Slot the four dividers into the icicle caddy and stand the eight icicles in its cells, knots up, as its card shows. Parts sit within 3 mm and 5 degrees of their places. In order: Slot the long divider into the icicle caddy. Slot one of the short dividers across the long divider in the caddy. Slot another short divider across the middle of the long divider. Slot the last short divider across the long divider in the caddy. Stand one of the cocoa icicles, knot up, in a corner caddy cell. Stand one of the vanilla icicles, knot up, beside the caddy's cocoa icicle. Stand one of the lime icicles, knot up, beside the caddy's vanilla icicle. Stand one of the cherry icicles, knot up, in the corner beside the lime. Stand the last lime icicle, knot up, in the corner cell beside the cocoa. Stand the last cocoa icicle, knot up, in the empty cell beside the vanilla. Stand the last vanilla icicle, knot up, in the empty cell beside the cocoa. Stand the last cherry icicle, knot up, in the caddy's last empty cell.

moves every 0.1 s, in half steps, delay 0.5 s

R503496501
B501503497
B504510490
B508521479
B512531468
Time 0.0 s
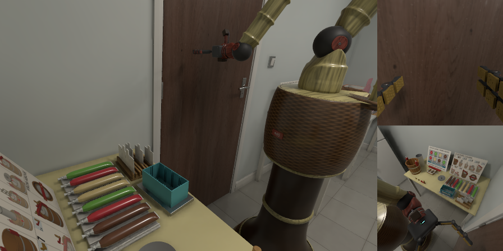C522 R522515543452507587587491549132e616425476

B516541457
R503496492 B520549449
B524556442
B526561436
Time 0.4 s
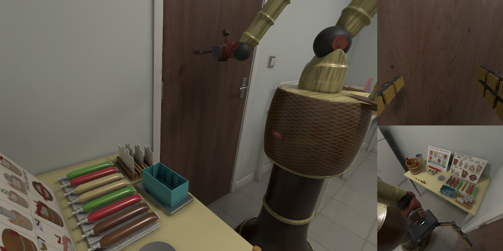C522 R523515544453508588588491547132e616425474

B528565432
B529566430
B529566431
B527564433
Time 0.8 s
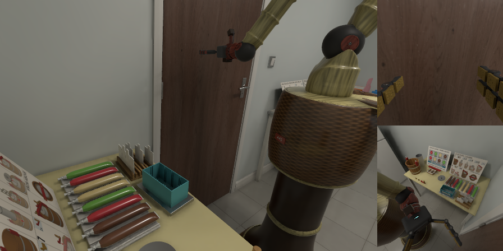C522 R533515539464507593593491536132e616425461

B525560438
B523554444
B519547451
B515539460
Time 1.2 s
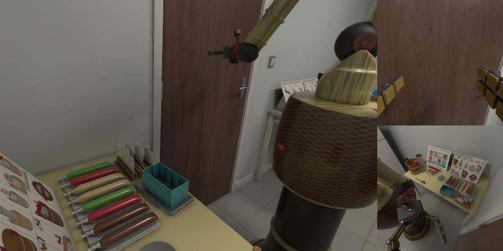C522 R545515532483507598598491518132e612425440

B511529470
B507518481
B503508492
hold
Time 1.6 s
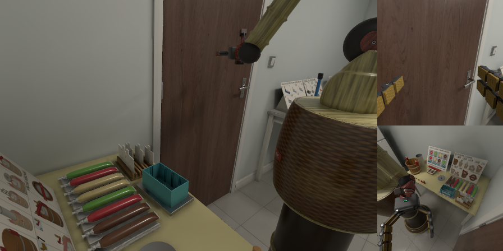C522 R555515522500507600600491501132e605425420

hold
hold
hold
R487498486499506507460
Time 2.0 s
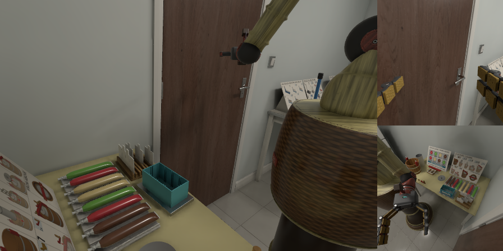C522 R559515518507507599599491493132e601425411

R473498476496512515460
R457498465494518525460
R450498460492522530500
R445498455491524531500
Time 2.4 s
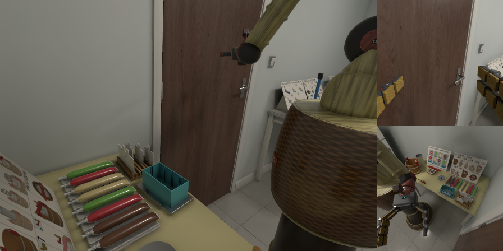C522 R559515518507507599599491493132e601425410

R444498454489524532460
R444500454489524532460
R445500455492524533460
R445500455492524533460
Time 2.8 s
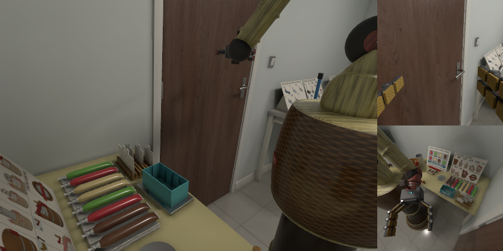C522 R553516513516511598599503484131e597425410

R443498456492524533460
R443498456489524532460
R445500455489524532460
R445500455490526534460
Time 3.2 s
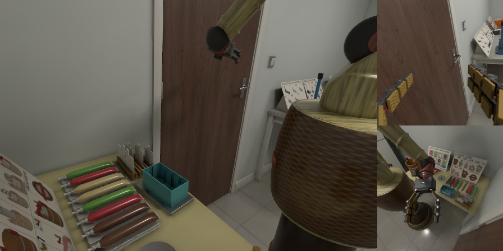C522 R541516504528523593591523466100e589425409

R445500455492526533461
R443498456492524533500
R443500456492524533500
R444498458492524533500
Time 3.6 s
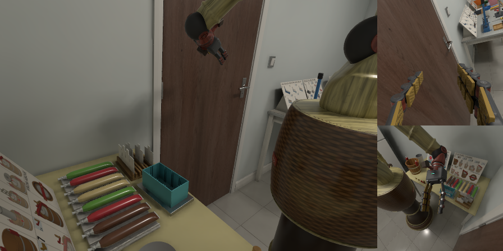C522 R529517495537536586577539450063e581426408

R446498457490524534500
R444498458490524534500
R443498456490524534500
R443500456492524533500
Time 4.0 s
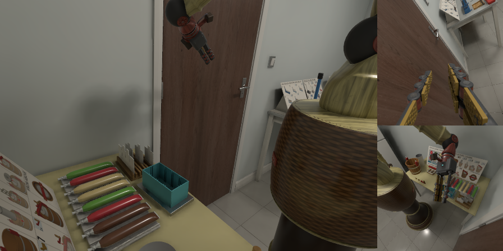C522 R517517485542550576557551435027e575427408

R443500456492526533500
R444500458490526534500
R444500458490524534500
R444498458490524534500
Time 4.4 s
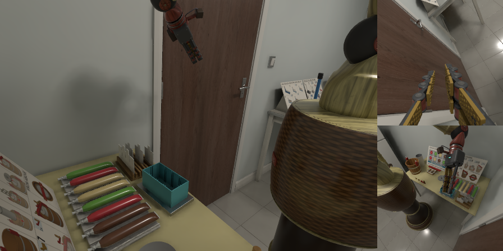C522 R505518476541564565533557424020e569427407

R444498458492524533500
R442498459492524533500
R442498457490524534500
R442498459490526534500
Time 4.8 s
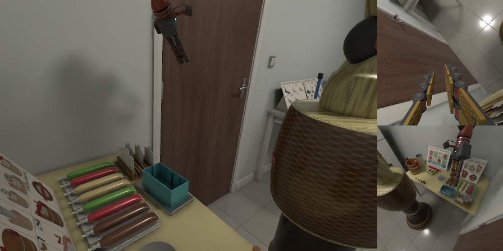C522 R493519467536576554506556417020e565428407

R444498458490526534500
R444498458490524534500
R444498458490524534500
R442498459492524533500
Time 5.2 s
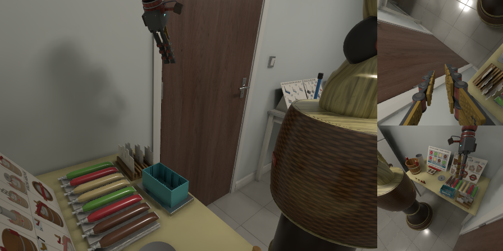C522 R481519458526586544480550415020e562428406

R442498459492526533500
R442498459491526536500
R442498459491524536500
R443498461492522533500
